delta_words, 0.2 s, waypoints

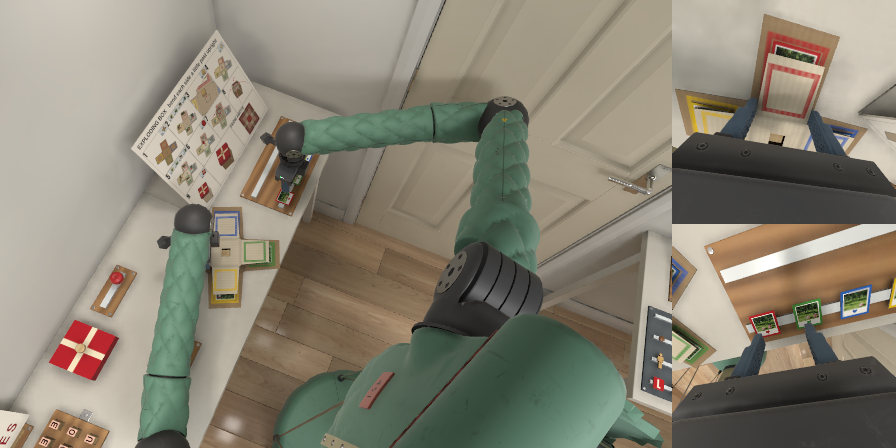R 16 1204 638, 1 100 0, 38 0 93, 56. L -204 1249 426, 0 100 0, -7 0 100, 71. Base. Camera 2076, 11 92 39, 99 -12 0

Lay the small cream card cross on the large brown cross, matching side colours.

R right 0 L down 2 near 1 tipaway 0 close 6 B500500500
